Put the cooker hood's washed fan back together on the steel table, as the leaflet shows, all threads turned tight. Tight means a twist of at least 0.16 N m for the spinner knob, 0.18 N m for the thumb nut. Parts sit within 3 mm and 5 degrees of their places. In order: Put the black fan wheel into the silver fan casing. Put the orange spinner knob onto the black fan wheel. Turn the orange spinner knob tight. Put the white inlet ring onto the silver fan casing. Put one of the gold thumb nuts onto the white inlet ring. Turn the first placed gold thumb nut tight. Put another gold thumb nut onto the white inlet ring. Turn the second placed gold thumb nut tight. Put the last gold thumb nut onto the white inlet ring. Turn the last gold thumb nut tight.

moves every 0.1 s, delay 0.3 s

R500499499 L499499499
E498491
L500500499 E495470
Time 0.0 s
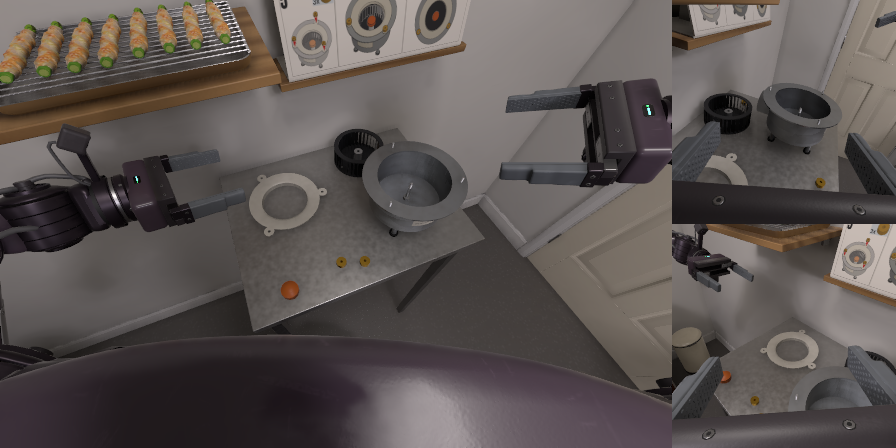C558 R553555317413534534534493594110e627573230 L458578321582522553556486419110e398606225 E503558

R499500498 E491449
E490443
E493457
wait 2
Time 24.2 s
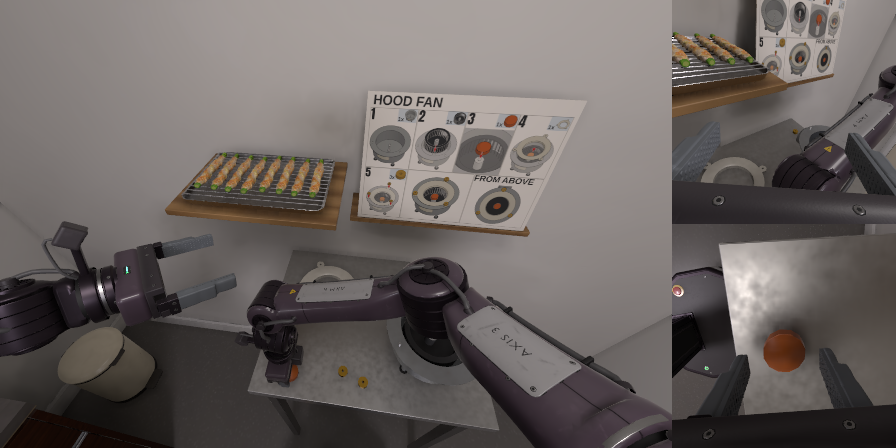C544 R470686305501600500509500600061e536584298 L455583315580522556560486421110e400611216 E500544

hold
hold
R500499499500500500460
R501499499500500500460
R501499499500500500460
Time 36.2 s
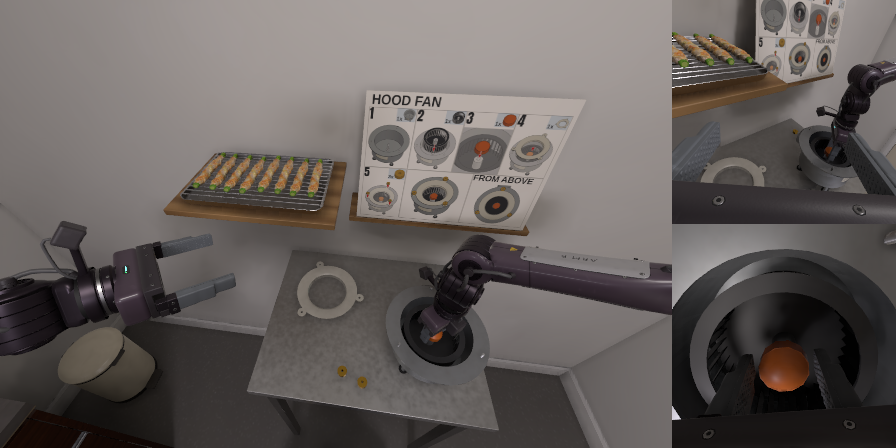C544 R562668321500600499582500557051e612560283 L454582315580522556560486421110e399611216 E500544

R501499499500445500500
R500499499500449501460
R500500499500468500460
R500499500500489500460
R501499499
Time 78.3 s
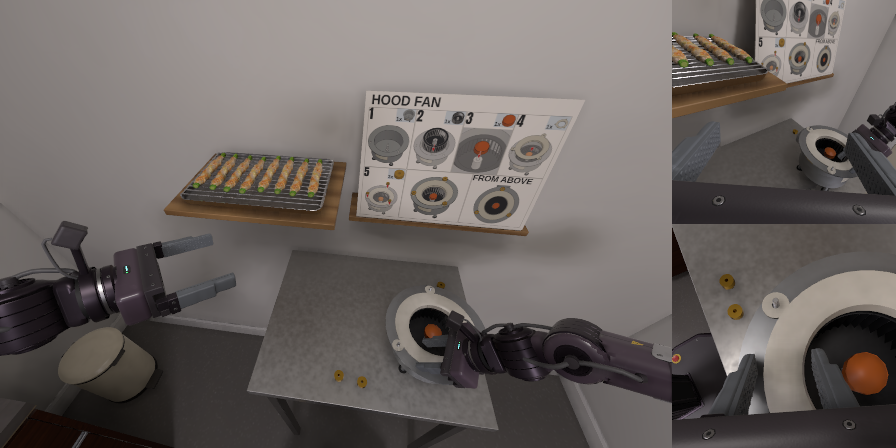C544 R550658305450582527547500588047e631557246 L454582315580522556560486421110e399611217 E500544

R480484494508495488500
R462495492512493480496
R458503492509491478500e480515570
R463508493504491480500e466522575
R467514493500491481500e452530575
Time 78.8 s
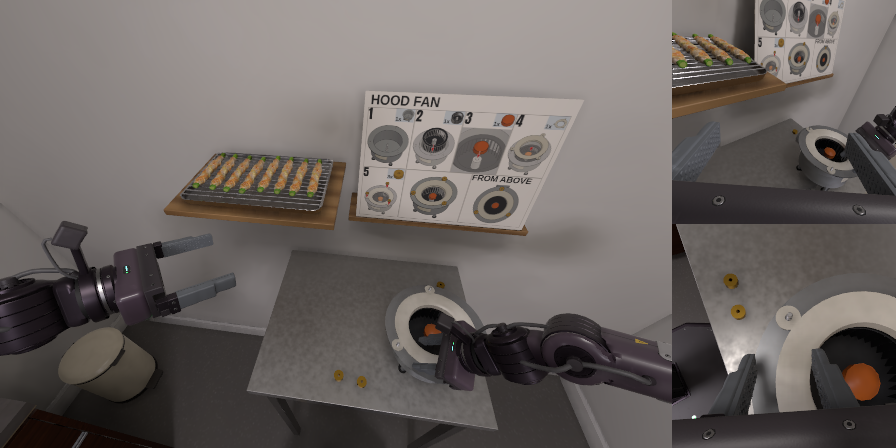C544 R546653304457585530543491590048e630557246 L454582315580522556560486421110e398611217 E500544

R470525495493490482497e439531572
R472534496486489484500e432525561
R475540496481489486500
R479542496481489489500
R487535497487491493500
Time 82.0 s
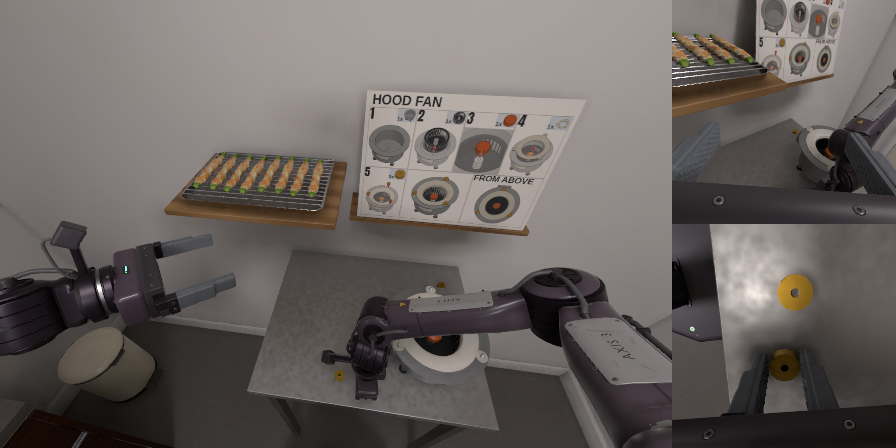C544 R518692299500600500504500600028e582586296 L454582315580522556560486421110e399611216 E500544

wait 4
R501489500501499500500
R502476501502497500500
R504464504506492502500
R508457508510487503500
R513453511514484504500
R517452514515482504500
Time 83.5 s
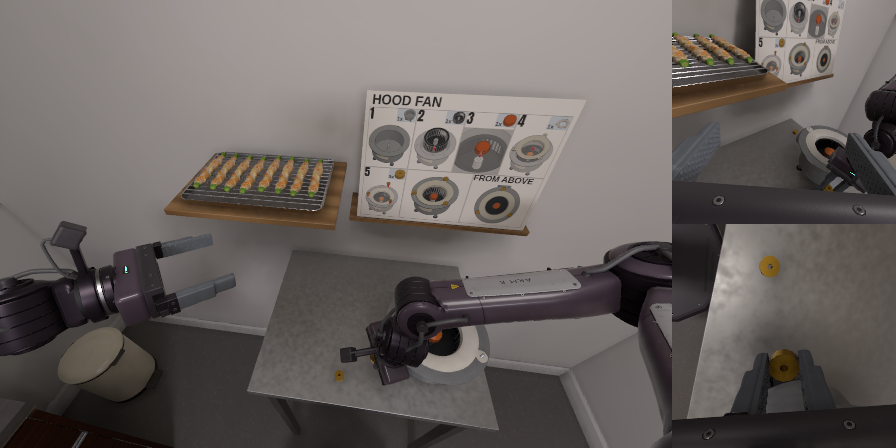C544 R524662306491597522472476593024e600567293 L454582315580522556560486421110e399611216 E500544

R518490502489486492500e489482509
R510497501494492495500e491490507
hold
hold
hold
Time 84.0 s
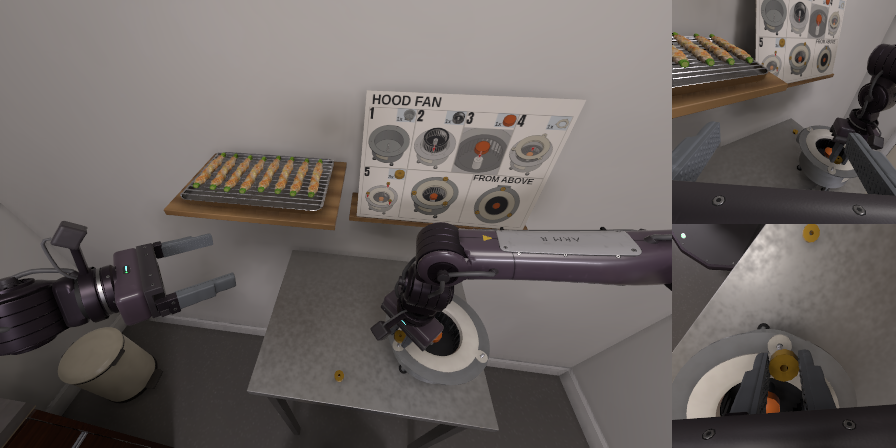C544 R537648311498600502437498577024e604553291 L454582315580522556560486421110e399611216 E500544

hold
hold
R500500499
hold
hold
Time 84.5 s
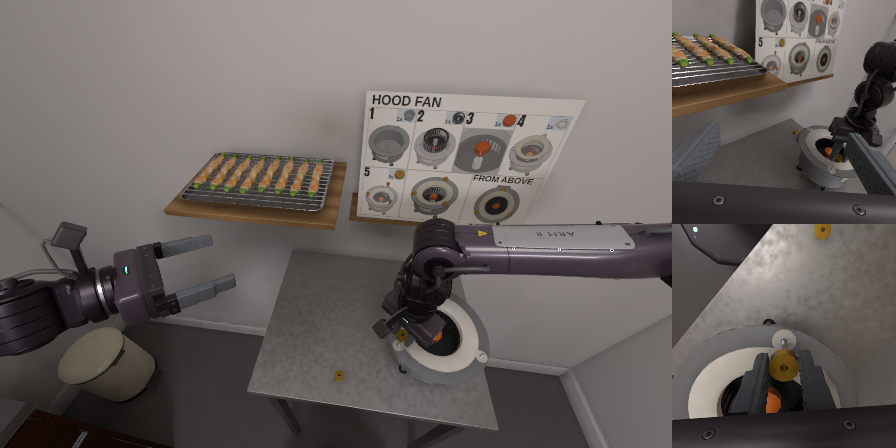C544 R537648311500600500435500576024e603552292 L454582315580522556560486421110e399611216 E500544

R501508498
R501515498
R501516499
R501514499
R500512499
R500509498
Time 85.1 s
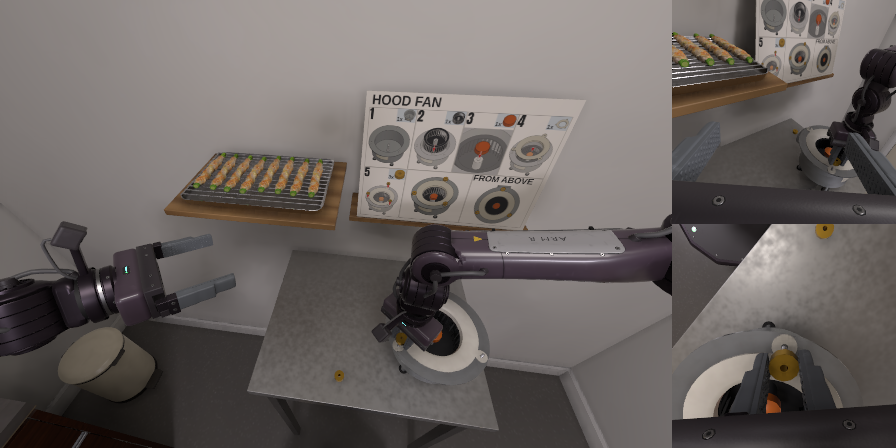C544 R537652311500600500435500576024e603554293 L454582315580522556560486421110e399611216 E500544

R501504499
hold
hold
hold
R500501499500523500500
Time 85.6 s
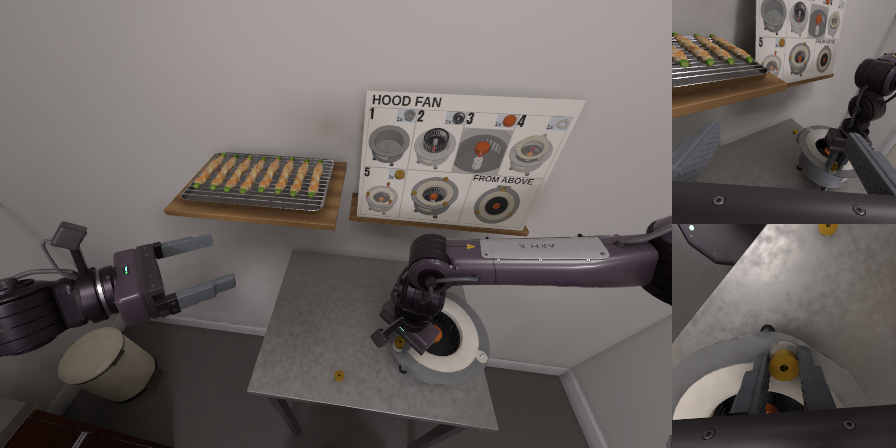C544 R537657311500600500435500576024e602556293 L454582315580522556560486421110e399611216 E500544

R500501499500547500500
R500501499500555500500
R501501499500556500500e502507498
R501501499500556500500
R501501499500556500500
R501501499500556500500e499502500
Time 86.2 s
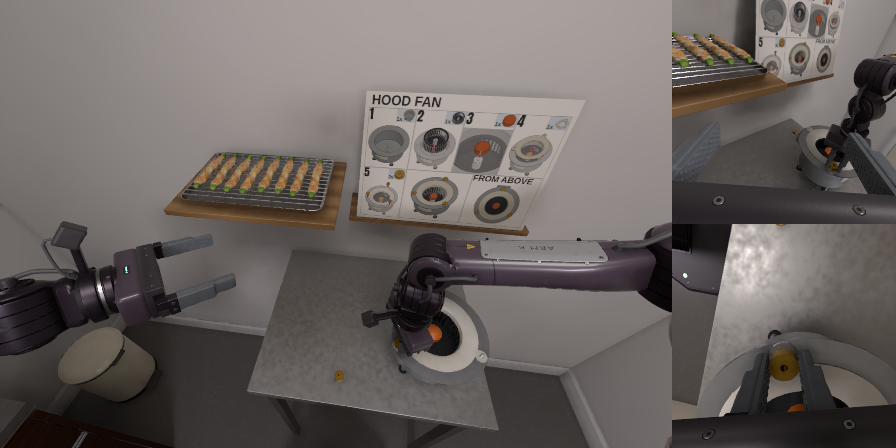C544 R537657311500600500484500599024e602559293 L454582315580522556560486421110e399611216 E500544

R501501498500556500500e497497502
R501501498500556500500
R501501498500556500500e499503500
R501501498500556500500e497498502
R501501498500556500500
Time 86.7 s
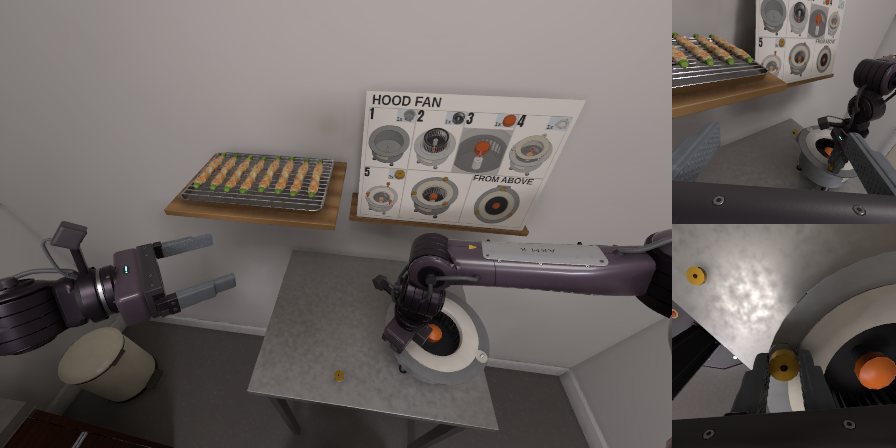C544 R537657311500600500578500562024e603561292 L454582315580522556560486421110e399611216 E500544

R500501498500556500500e500502500
R500501498500556500500e498498502
R500501498500556500500
R500501498500556500500e500503500
R500501498500555500500e498498502
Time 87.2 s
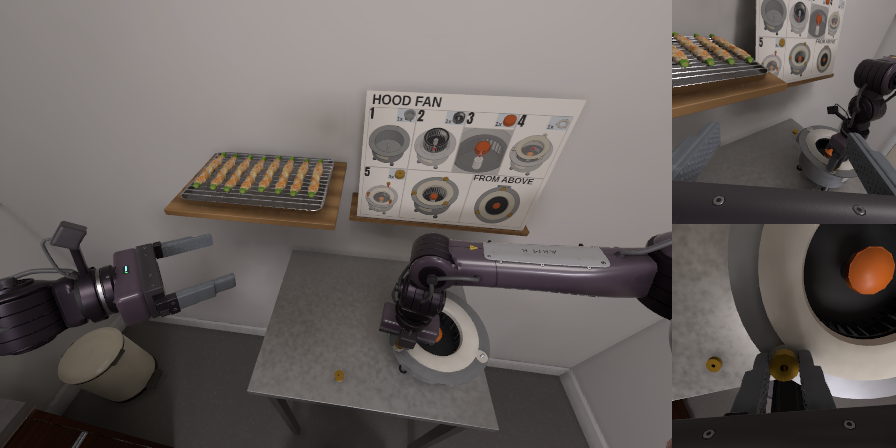C544 R538657311500600500593500462024e603561291 L454582315580522556560486421110e399611216 E500544

R500501498499555500500
R500501498499556500500e500503500
R500501498500556500500e498497502
R500501498500556500500
R500501498500556500500e501505499
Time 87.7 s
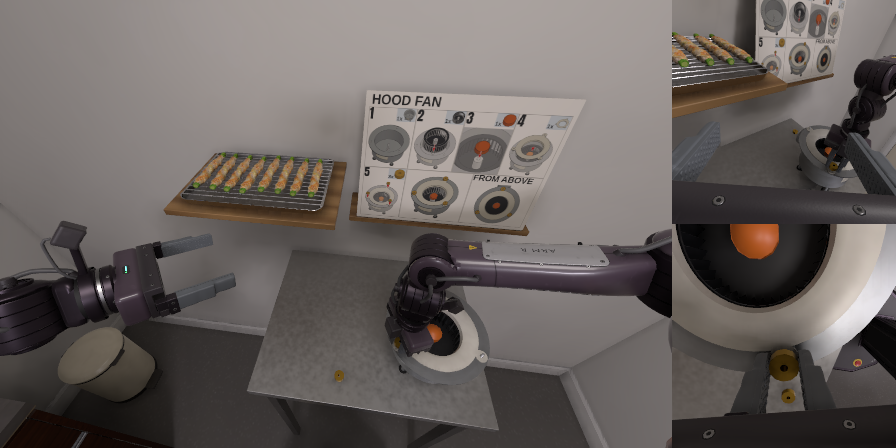C544 R538657311500600500513500401024e603561292 L454582315580522556560486421110e399611216 E500544

R500501498500556500500e499500501
R500501499500555500500e498498502
R500501499500556500500
R500501499500552500500e501505499
R500501499500532500500
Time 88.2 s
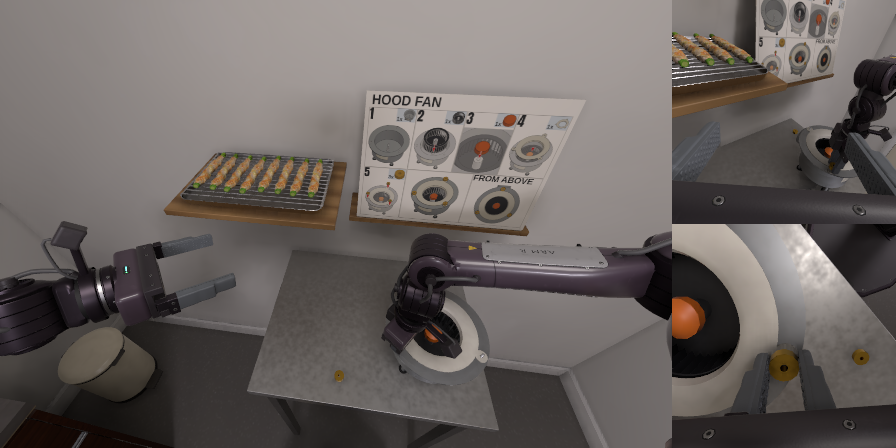C544 R537657311500600500420500440024e603562292 L454582315580522556560486421110e399611216 E500544

R500501499500511500500
hold
hold
R500501499500500500510
hold
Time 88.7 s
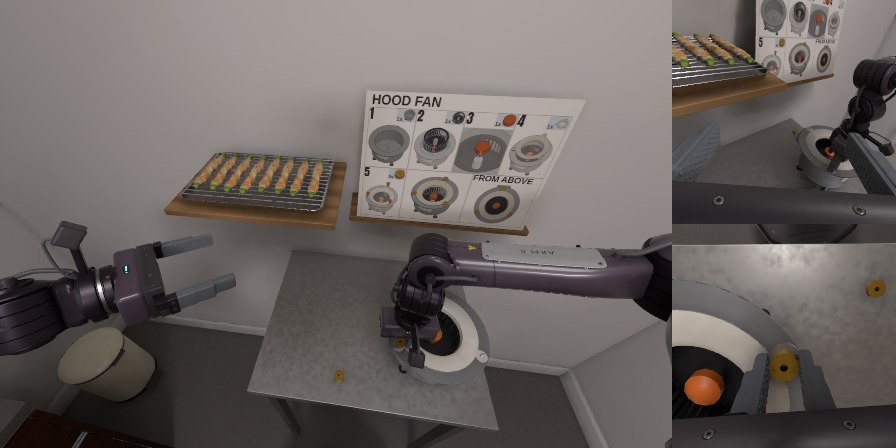C544 R537657311500600500400500506024e603563292 L454582315580522556560486421110e399611216 E500544

hold
hold
hold
hold
R501499498500488500500
R501499498500465500500
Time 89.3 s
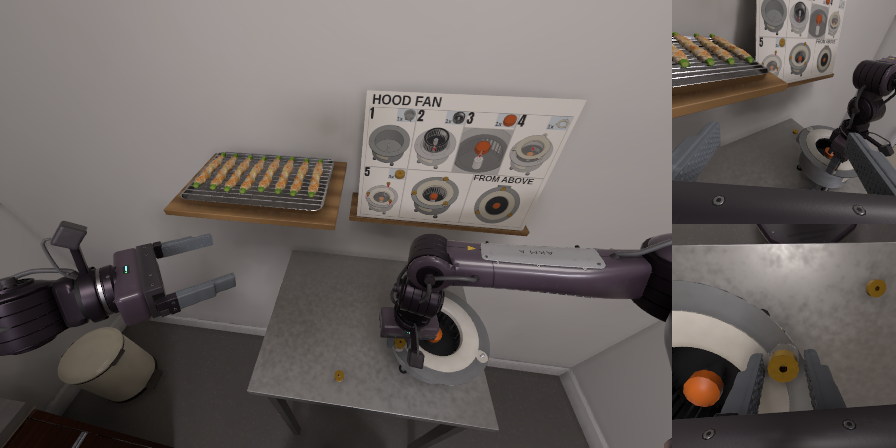C544 R537657311500600500400500506034e603563291 L454582315580522556560486421110e399611216 E500544

R501499499500450501500
R500499500500445501500e497491503
R501500499500445500500
R500500499501445500500
R500500498500444500500e497490504
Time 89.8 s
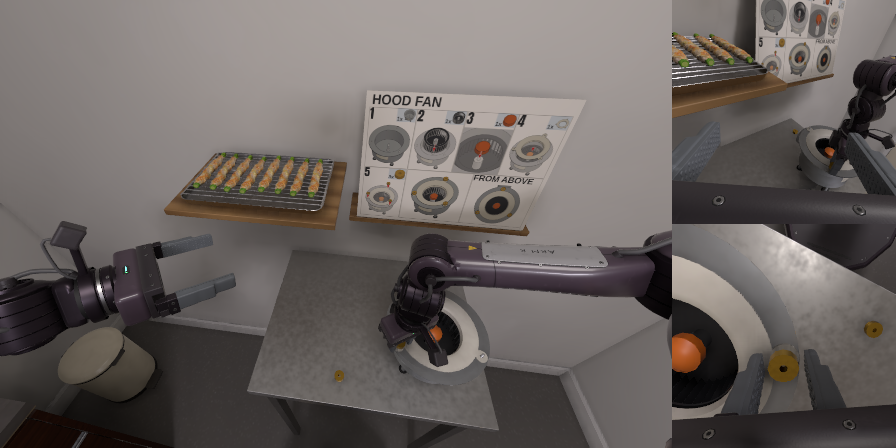C544 R537657311500600500407500462034e603562292 L454582315580522556560486421110e399611216 E500544

R501499499500444500500
R501499500500445500500
R501499499500445500500e497491503
R501499499501445500500
R500499499500444500500e495490504
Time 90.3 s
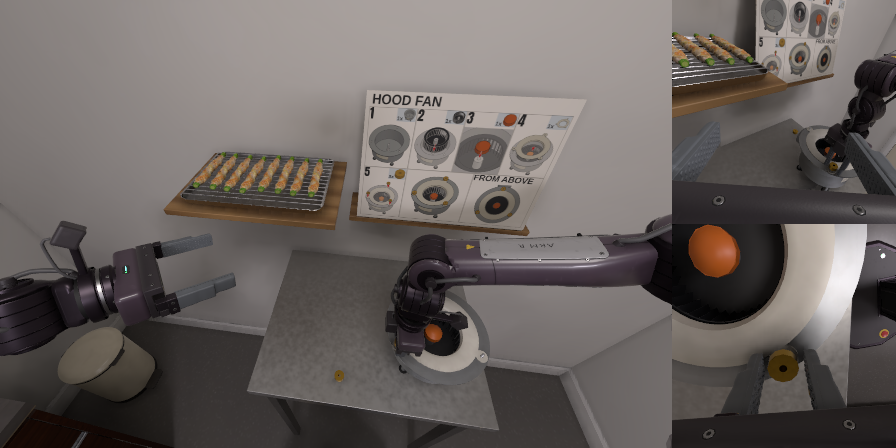C544 R537657311500600500498500400034e601556293 L454582315580522556560486421110e399611216 E500544

R501500499500444500500
R501500499500445501500e495487503
R501500499500445500500
R500499499500445500500
R500499498500445500500
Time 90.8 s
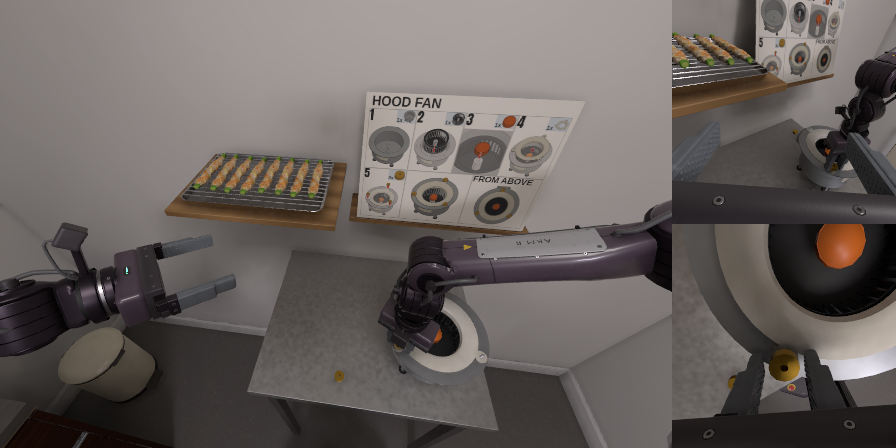C544 R538658311500600500586500450034e599552295 L454583315580522556560486421110e400611216 E500544

R501499499500444500500e500500500
R501499499500445501500
R501499499500445501500e502501499
R500499499500445500500
R500500499500445500500e499500501
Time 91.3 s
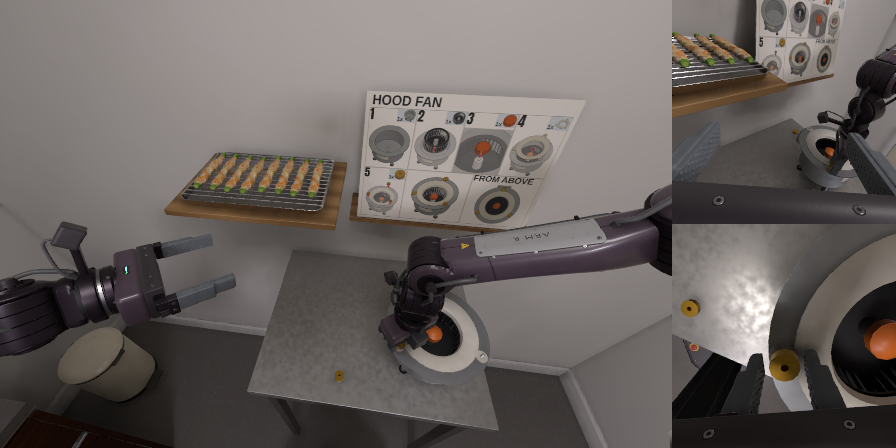C544 R537657311500600500586500550034e597547296 L454582315580522556560486421110e400611216 E500544

R500500499500445500500e500503500
R501499499500444500500
R501499499500444500500e501499500
R501499499500445501500
R501500498500457500466
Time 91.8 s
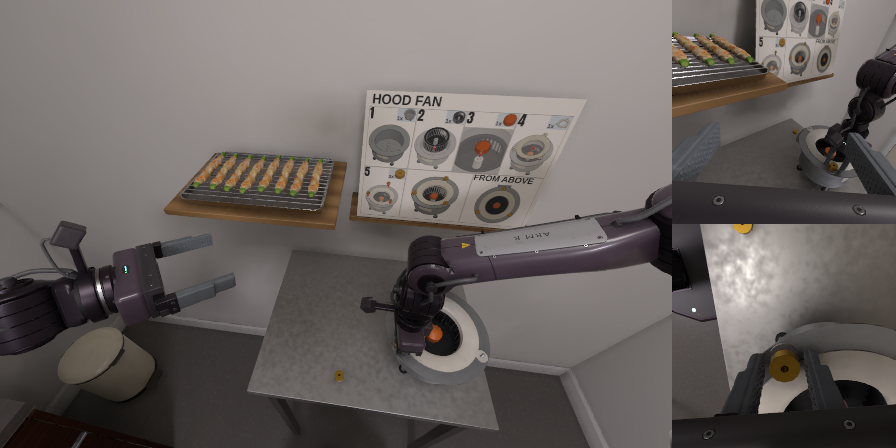C544 R537657311500600500499500600034e597546296 L454582315580522556560486421110e399611216 E500544

R500500499500479500500
hold
R501499499
hold
hold
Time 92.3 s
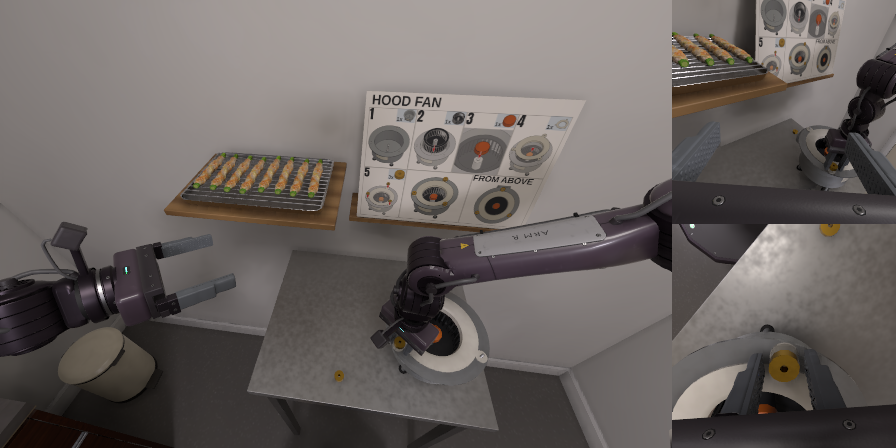C544 R537657311500600500434500575034e596545297 L454582315580522556560486421110e399611216 E500544

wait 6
R501498498
hold
hold
hold
R501498498500523500500
R501498498500547500500
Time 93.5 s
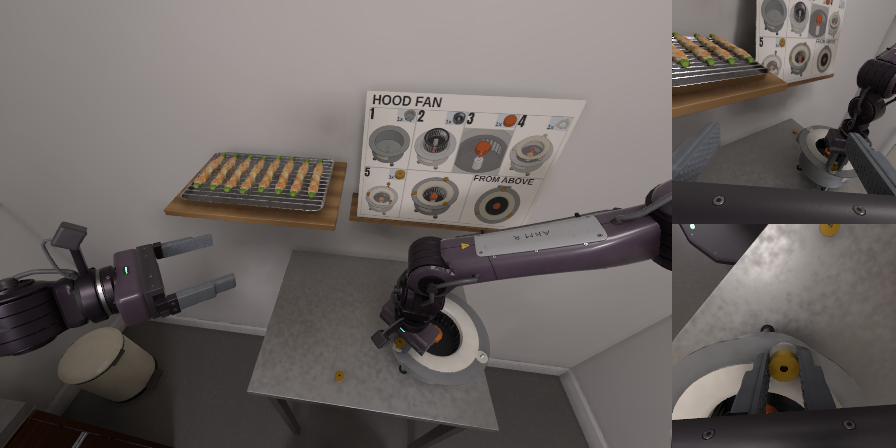C544 R537657310500600500434500575024e597545296 L454583315580522556560486421110e399611216 E500544

R501498498500555500500
R501498498500555500500 L501499498
R501498498500556500500
R501498498500556500500e503509498
R501498498500556500500
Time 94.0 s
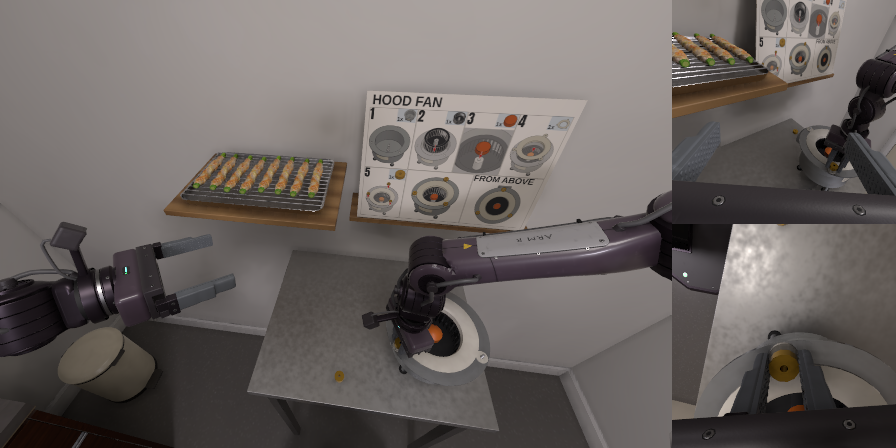C544 R537657310500600500483500599024e599549295 L454582315580522556560486421110e400611216 E500544

R501498498500556500500
R501498497500556500500e502508498
R501498497500556500500
R501498497500556500500
R501498497500556500500
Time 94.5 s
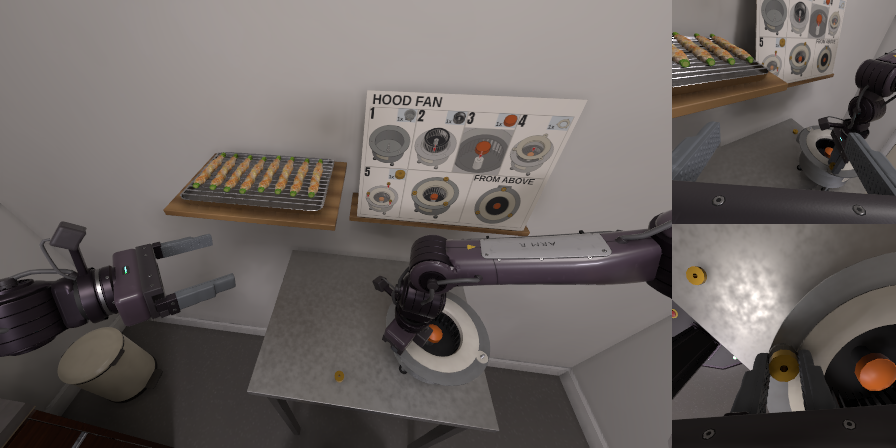C544 R537657310500600500578500563024e602555293 L454582315580522556560486421110e399611216 E500544

R501498497499556500500e499508499
R501498497499556500500
R501498497500556500500
R500498497500555500500e500503500
R500498497499555500500e498494503
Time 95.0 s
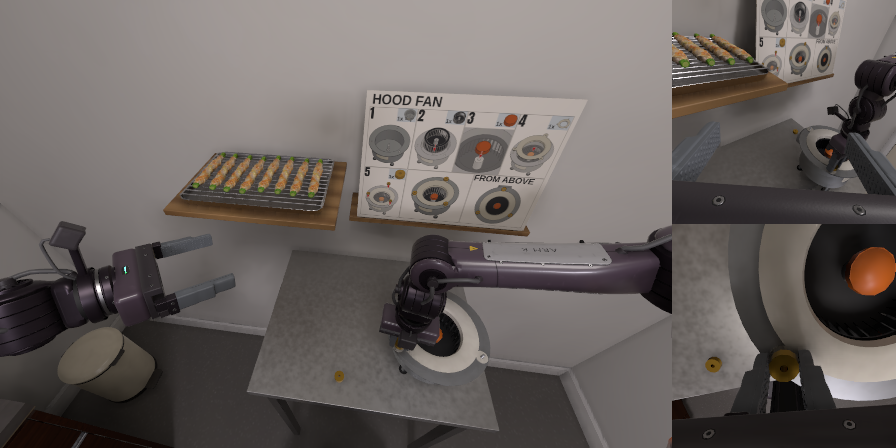C544 R538657310500600501596500473024e603559291 L454582315580522556560486421110e399611215 E500544

R500498497499556500500
R500498498500556500500
R500498498500556500500e499500501
R500498498499556500500e498494503
R500498498500556500500
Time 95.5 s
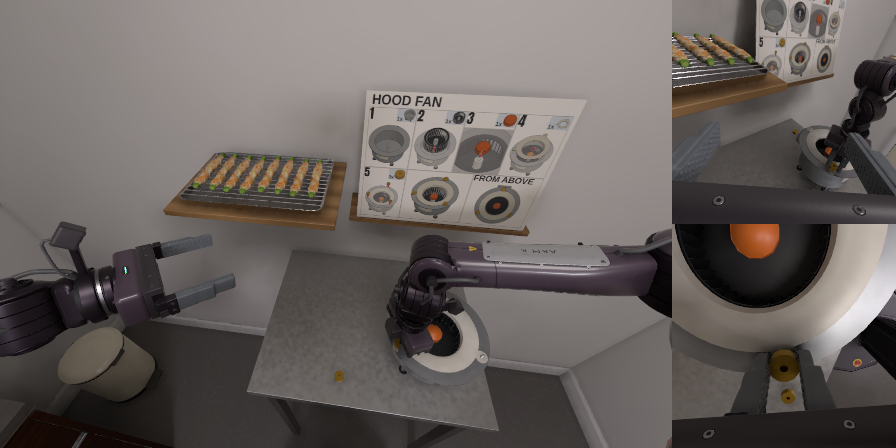C544 R538657310500600500514500401024e603561291 L454582315580522556560486421110e399611216 E500544

R500498498500555500500e499499501
R500498498500555500500e499496502
R500498498500556500500
R501498498500552500500
R501498498500532500500
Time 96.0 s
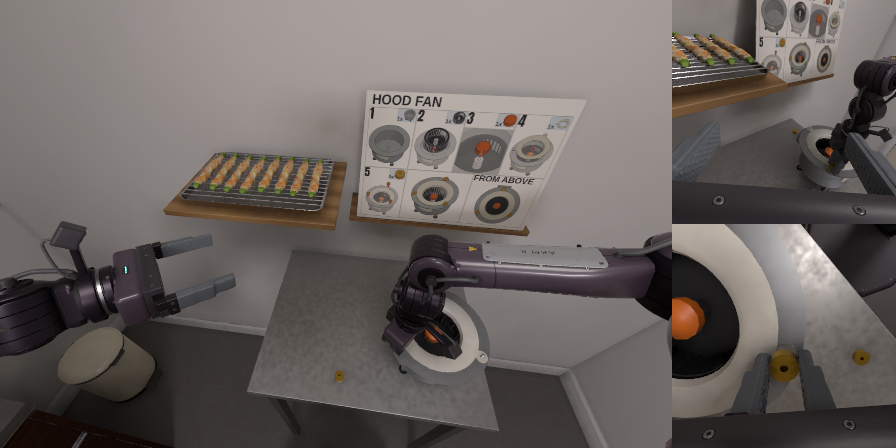C544 R538657310500600500427500432024e603561291 L454582315580522556560486421110e399611216 E500544

hold
hold
hold
R501498498500500500510
hold
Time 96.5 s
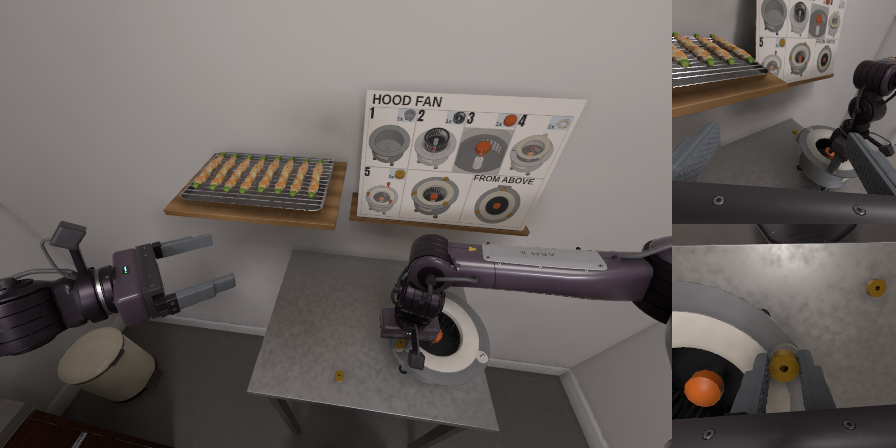C544 R538657310500600500400500507024e603563291 L454582315580522556560486421110e399611216 E500544

hold
hold
hold
hold
R500500500500487500500e499496502
R500500500500465500500
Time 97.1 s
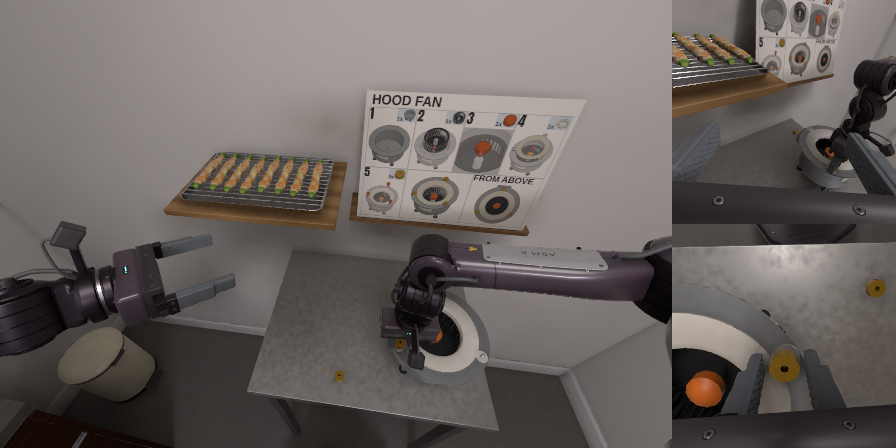C544 R538657310500600500400500507034e603563291 L454582315580522556560486421110e399611216 E500544

R500500499500450500500e499491503
R501499499500445500500
R501499498500444500500
R500499498500444500500e496490504
R500500499500445500500
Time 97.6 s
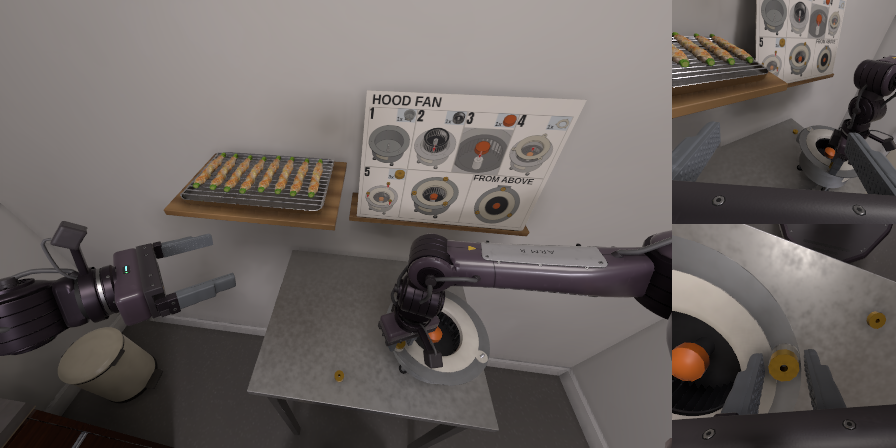C544 R537657310500600500407500462034e603561292 L454582315580522556560486421110e399611216 E500544

R501500500500445500500
R501499499500445500500e496490503
R500499499500445500500
R501499499500445500500
R501499499500445500500e496491503
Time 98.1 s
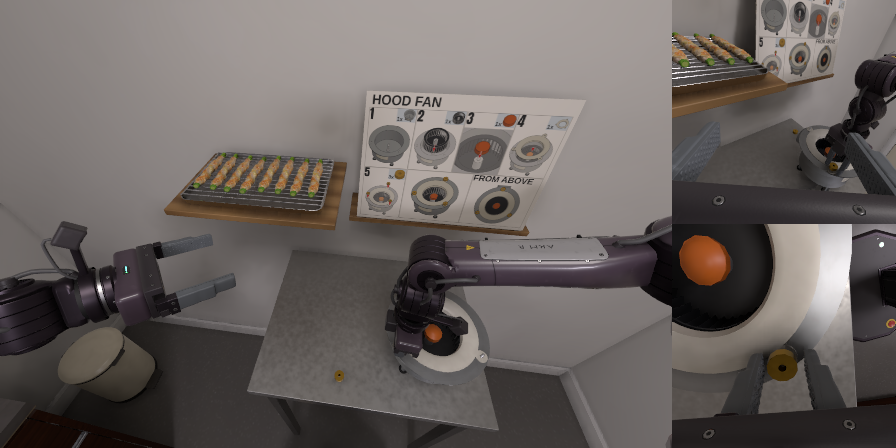C544 R538657310500600500488500401034e602556293 L454582315580522556560486421110e399611216 E500544

R501499499500444500500
R500500499500444501500e495488503
R501500498500445500500
R501499499500445500500
R500499499500445500500
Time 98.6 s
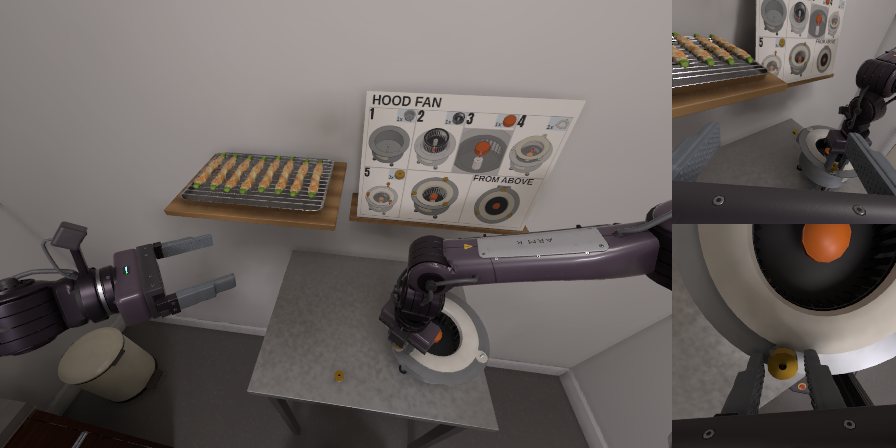C544 R538657311500600500580500441034e599551295 L454583315580522556560486421110e399611216 E500544

R501499499500445500500e498499501
R500499499500445501500
R501500499500445501500e502503499
R501500499500444500500
R501500499500445500500e501502500
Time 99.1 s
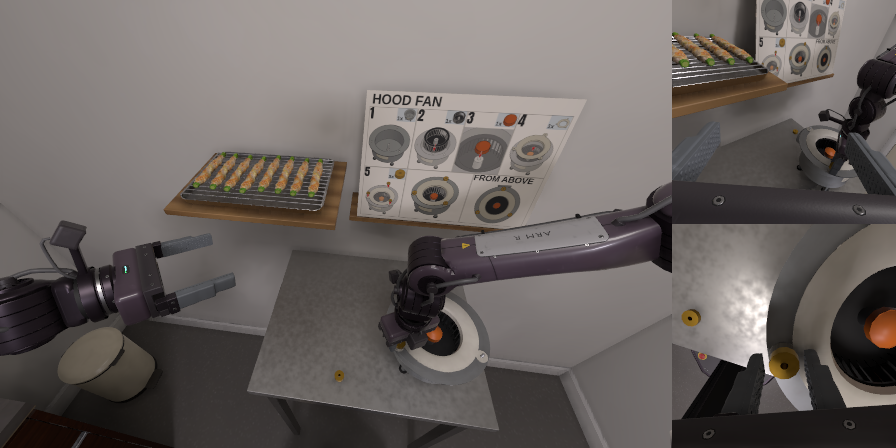C544 R538657310501600500591499541034e597546296 L454582315580522556560486421110e399611216 E500544

R500499499500445500500
R501499499500445500500e500499500
R500499499500444500500e500502500
R500499499500444500500
R501500499500457500466
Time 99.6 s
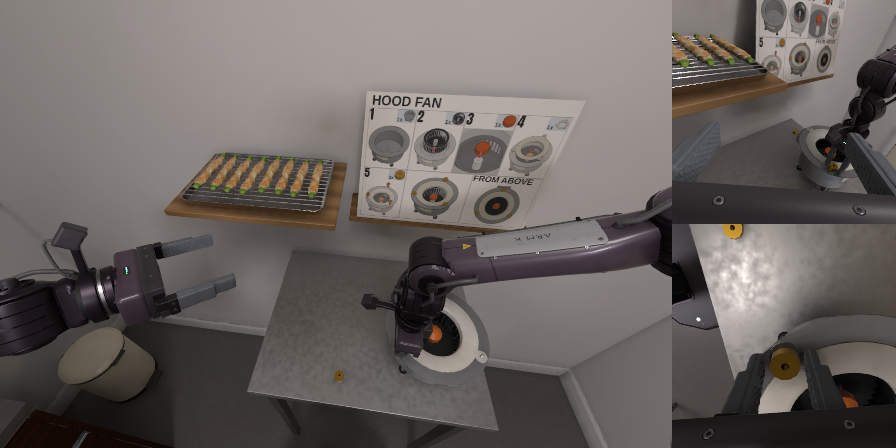C544 R538657310500600500520500598034e597547296 L454583315580522556560486421110e399611216 E500544

R501500499500480500500
hold
hold
hold
hold
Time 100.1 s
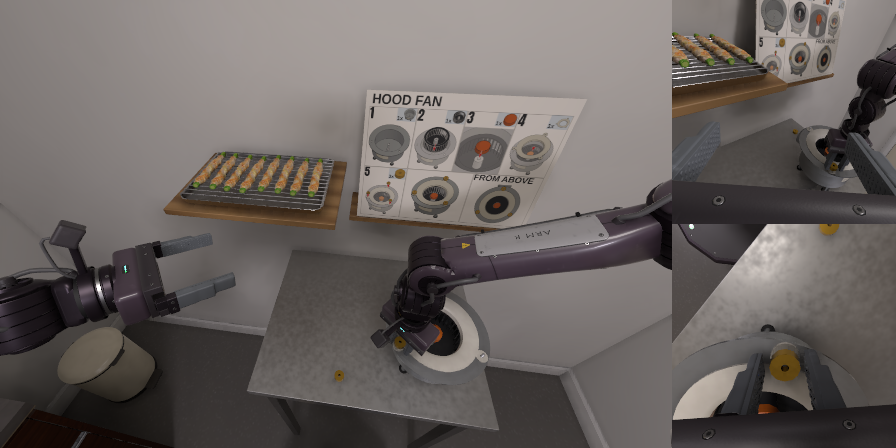C544 R538657310500600500434500575033e596545296 L454582315580522556560486421110e399611216 E500544

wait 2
R501499498500523500500
R501499498500547500500
R501499498500555500500
R501499498500556500500
R501499498500556500500e503509498
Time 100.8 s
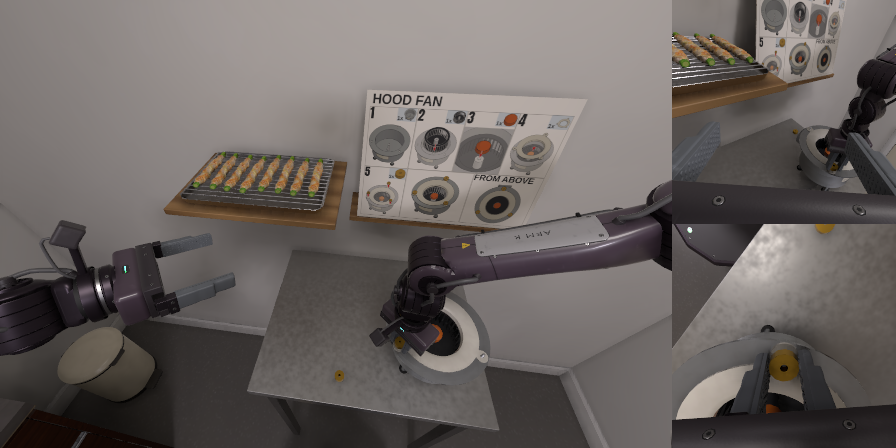C544 R538657310500600500445500584024e597546296 L454582315580522556560486421110e399611216 E500544

R501499498500555500500 Le499498501
R501499498500556500500
R501499497500556500500
R501499497500556500500
R501499497500556500500
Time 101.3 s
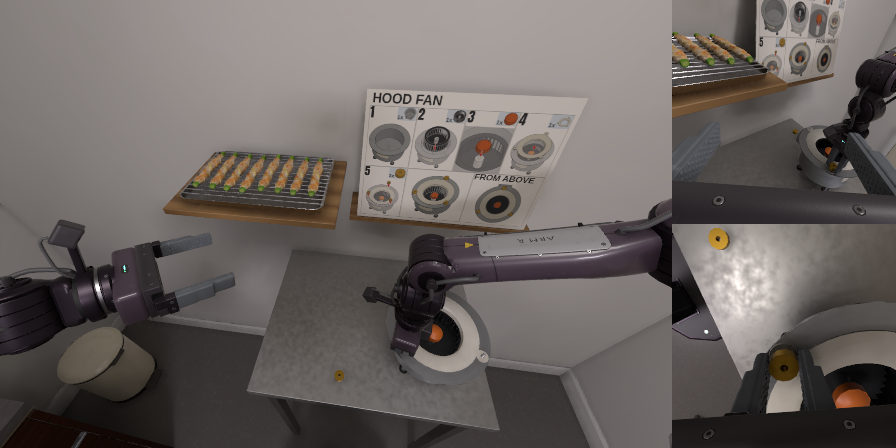C544 R537657310500600500545500589024e600551294 L454582315580522556560486421110e399611216 E500544

R501499497500556500500
R501499497500555500500e502507498
R501499497500555500500
R501499497500555500500
R500499497500556500500
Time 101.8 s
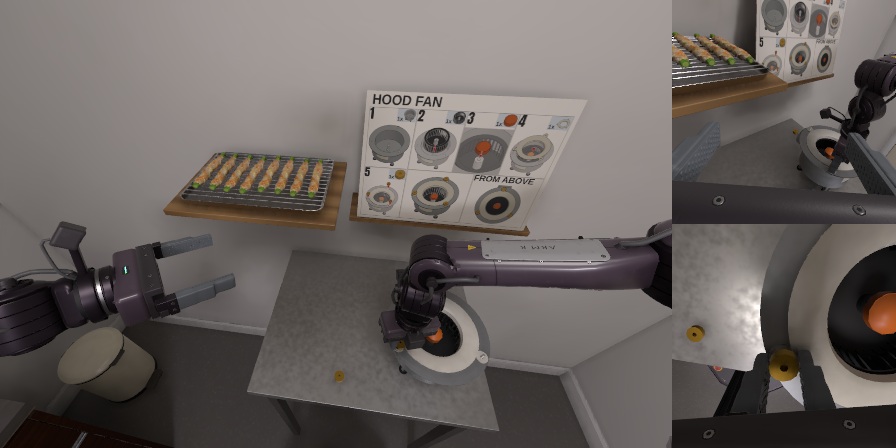C544 R537657310500600500600500504024e602558292 L454582315580522556560486421110e399611216 E500544

R500499497500556500500e501506499
R500499497500555500500e499496502
R500499497500555500500
R500499498500556500500e499504500
R500499498500556500500e498498502
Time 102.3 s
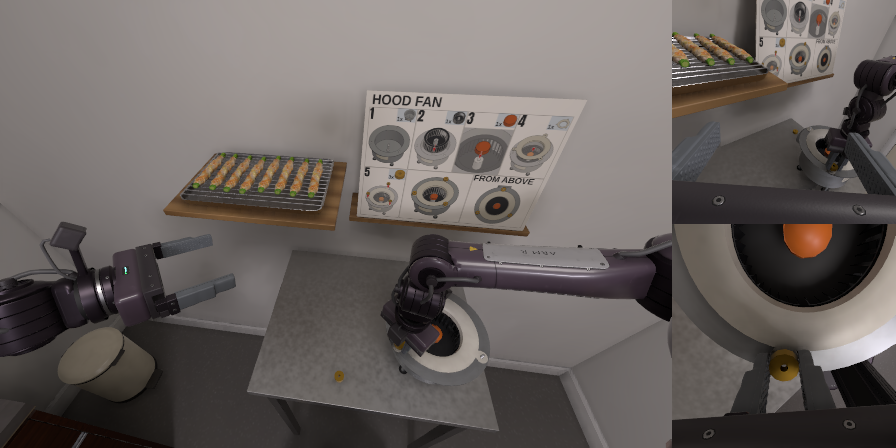C544 R537657310500600500553500415024e603562291 L454582315580522556560486421110e399611216 E500544

R500499498500555500500e499496502
R500499498500555500500
R500499498500556500500e499499501
R500499498500556500500e499495502
R500499498500555500500
